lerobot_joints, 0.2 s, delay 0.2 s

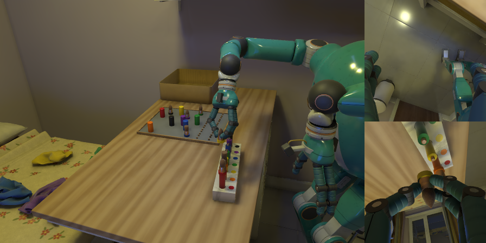R joints 112 43 -75 95 88 -62 -59, 533 76 955, 21 43 -88, -75 65 13, 10, tips 0 -13 144, 12 14 146, -12 14 147. L joints 113 110 -87 125 -75 84 -51, 375 378 955, 0 0 -100, 0 -100 0, 126, tips 0 75 145, 12 -74 147, -12 -74 147. Torso joints 418. Camera 707 899 1411, -5 -90 -44, -100 8 -4
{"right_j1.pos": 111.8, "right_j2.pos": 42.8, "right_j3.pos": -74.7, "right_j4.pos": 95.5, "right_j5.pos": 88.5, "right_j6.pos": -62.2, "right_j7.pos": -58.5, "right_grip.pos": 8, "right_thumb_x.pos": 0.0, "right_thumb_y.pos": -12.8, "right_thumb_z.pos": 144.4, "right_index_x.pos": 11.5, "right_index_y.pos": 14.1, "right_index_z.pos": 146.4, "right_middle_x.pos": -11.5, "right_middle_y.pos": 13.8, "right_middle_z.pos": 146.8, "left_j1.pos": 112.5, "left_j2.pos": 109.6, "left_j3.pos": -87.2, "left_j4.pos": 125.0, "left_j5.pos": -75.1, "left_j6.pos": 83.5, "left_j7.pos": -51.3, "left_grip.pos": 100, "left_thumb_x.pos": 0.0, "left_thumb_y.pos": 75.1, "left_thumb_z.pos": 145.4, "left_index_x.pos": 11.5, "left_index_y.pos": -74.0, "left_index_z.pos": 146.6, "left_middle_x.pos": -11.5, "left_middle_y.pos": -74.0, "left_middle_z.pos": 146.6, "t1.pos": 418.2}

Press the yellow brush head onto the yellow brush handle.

{"right_j1.pos": 111.8, "right_j2.pos": 39.5, "right_j3.pos": -74.0, "right_j4.pos": 92.9, "right_j5.pos": 89.7, "right_j6.pos": -62.4, "right_j7.pos": -62.3, "right_grip.pos": 0, "right_thumb_x.pos": 0.0, "right_thumb_y.pos": 18.3, "right_thumb_z.pos": 125.3, "right_index_x.pos": 11.5, "right_index_y.pos": -13.8, "right_index_z.pos": 131.5, "right_middle_x.pos": -11.5, "right_middle_y.pos": -15.5, "right_middle_z.pos": 130.4, "left_j1.pos": 112.5, "left_j2.pos": 109.7, "left_j3.pos": -87.2, "left_j4.pos": 124.9, "left_j5.pos": -75.1, "left_j6.pos": 83.4, "left_j7.pos": -51.4, "left_grip.pos": 100, "left_thumb_x.pos": 0.0, "left_thumb_y.pos": 75.1, "left_thumb_z.pos": 145.4, "left_index_x.pos": 11.5, "left_index_y.pos": -74.0, "left_index_z.pos": 146.6, "left_middle_x.pos": -11.5, "left_middle_y.pos": -74.0, "left_middle_z.pos": 146.6, "t1.pos": 418.2}
